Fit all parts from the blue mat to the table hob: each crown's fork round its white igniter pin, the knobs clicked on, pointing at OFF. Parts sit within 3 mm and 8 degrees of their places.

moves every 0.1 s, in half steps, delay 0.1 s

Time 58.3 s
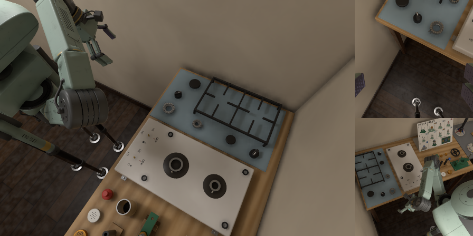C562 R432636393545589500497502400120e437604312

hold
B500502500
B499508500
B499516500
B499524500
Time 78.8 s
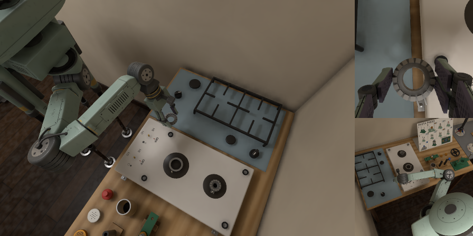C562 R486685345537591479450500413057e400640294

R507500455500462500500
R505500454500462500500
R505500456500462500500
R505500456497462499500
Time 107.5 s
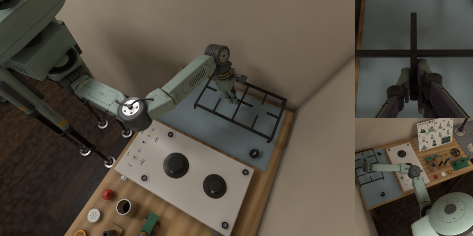C562 R556687368542587476449500414007e459645329

hold
R490484489
R480476473498500494500e479500471
R465476451e464502453
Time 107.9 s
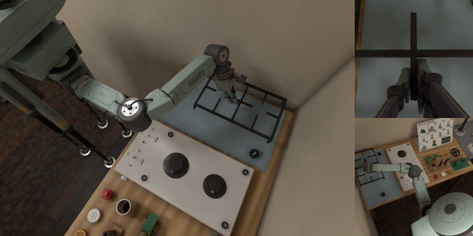C562 R555687368542587476450500414007e458645328

R454484438e452502443
R444490422498500501500e442498438
R440492417e429498434
R436494411e423502434
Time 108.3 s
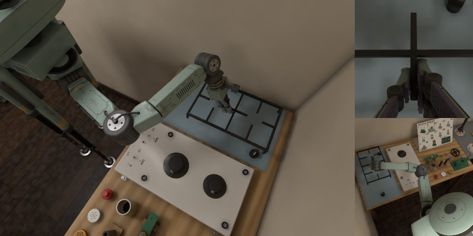C562 R545685353543587475450500413007e449645317

R436494412499500498500e421506439
R436492411e416504443
R436492412e417502451
R436492411
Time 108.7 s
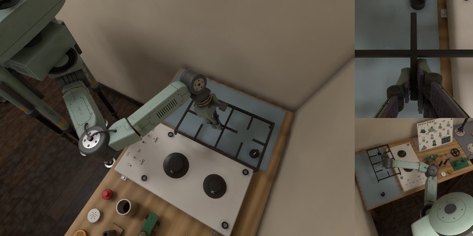C562 R532685334544587476451500413007e432647304

R436494411
R436492412
R437492414
R438494418
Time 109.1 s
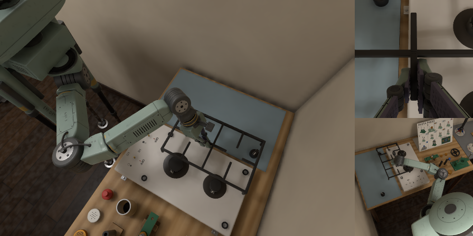C562 R519685316543587476451500413007e413649295

R442494421497500497500
R450494431
R457496439
R463500452
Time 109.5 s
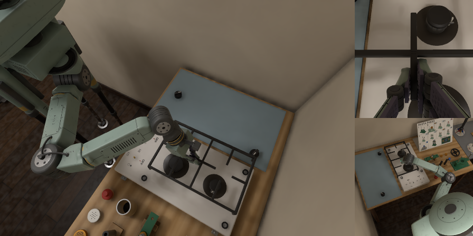C562 R507685300544586475452500412007e397651291

R472502463
R484502478
R490502489
hold
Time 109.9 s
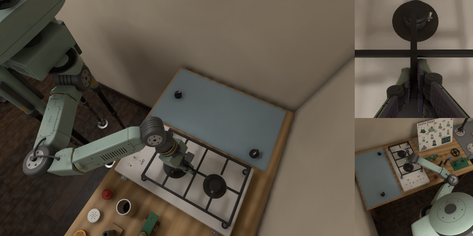C562 R503687293544586475451500413007e389653291

hold
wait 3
R498490501
hold
hold
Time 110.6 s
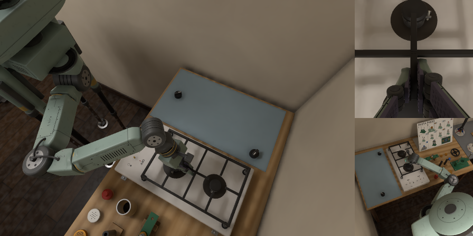C562 R502687292544587475451500413007e389654291

hold
R498498501
R498504501499502498500
R496508501
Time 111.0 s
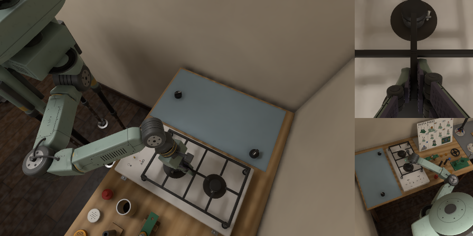C562 R502688292544586475451500413007e389654291

R499508503
R499506503
R498504501
R498500501
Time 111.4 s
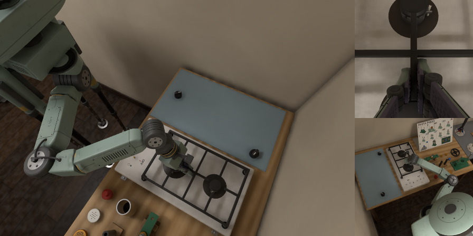C562 R502691292543587475450500413007e389655291

hold
hold
R498498501500500500517
hold
hold
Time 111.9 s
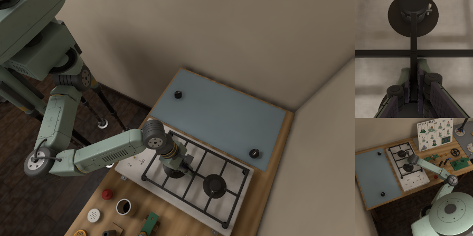C562 R502691292543587475450500413007e389656291

hold
R500504500
hold
hold
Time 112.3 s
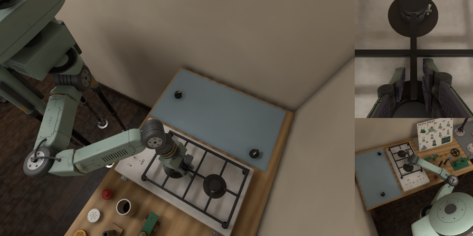C562 R502691292543587475450500413024e389656291

hold
hold
hold
R500502500
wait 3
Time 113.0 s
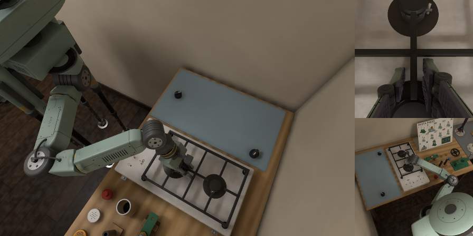C562 R502692292543587475450500413024e389656291

R491482505
R484464510500500500534
R483444519500502500500
R496436525499504498500
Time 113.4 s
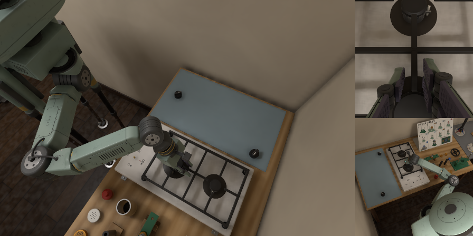C562 R500687294543587475450500413027e387654291

R539448531499510498500
R579468531497516497500
R602488529496518495500
R608496527495520493500
